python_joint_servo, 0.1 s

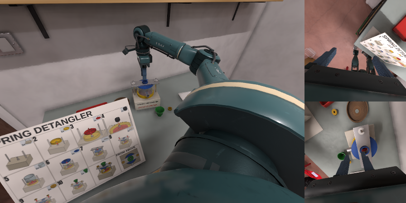R joints 80 66 -67 74 -98 102 -46, 486 -491 229, 1 1 -100, 79 -61 0, 36. L joints 132 42 -113 89 -60 97 -137, 464 230 390, 0 0 -100, 0 -100 0, 110. Torso joints 456. Base. Head -51 41. Camera 82 -65 552, 47 -58 -66, -78 -63 0
right.servo_j([1.398, 1.155, -1.164, 1.295, -1.703, 1.783, -0.801])
right.gripper.move(0.036)
left.servo_j([2.305, 0.725, -1.968, 1.557, -1.042, 1.700, -2.384])
left.gripper.move(0.110)
torso.move(0.456)
base.move(0.000, 0.000, 0.000)
head.move(-0.893, 0.724)

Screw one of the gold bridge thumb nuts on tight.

right.servo_j([1.357, 1.099, -1.171, 1.368, -1.701, 1.746, -0.674])
head.move(-0.890, 0.722)
